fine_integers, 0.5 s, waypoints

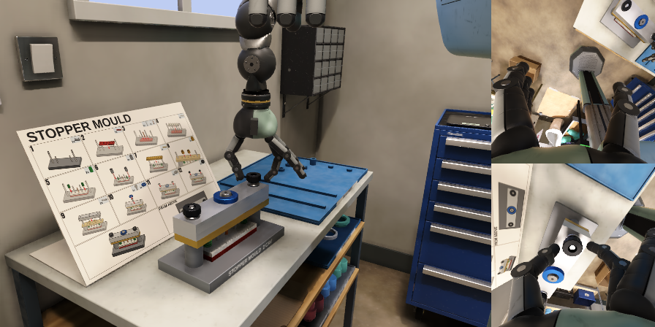R 454 -123 145, 1 0 -100, -100 -9 -1, 43, tips 0 -31 145, 23 103 129, 0 29 146, -23 102 129. L 373 242 446, 0 0 -100, 0 -100 0, 126, tips 0 76 145, 23 -74 147, 0 -74 147, -23 -74 147. Base. Camera 355 640 418, 15 -94 -31, -99 -15 1
45375,-12274,14454,-23130,21199,-134,4255,0,-3086,14507,2303,10275,12898,0,2939,14650,-2303,10212,12899,37254,24166,44587,31407,15,-37,12610,0,7573,14486,2303,-7404,14655,0,-7404,14655,-2303,-7404,14655,0,0,0

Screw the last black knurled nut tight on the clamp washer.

45422,-12317,14447,-30642,7015,-164,4232,0,-3121,14498,2303,10267,12907,0,2949,14643,-2303,10206,12837,37253,24106,44597,31421,13,-29,12610,0,7573,14486,2303,-7404,14655,0,-7404,14655,-2303,-7404,14655,2,-9,-3
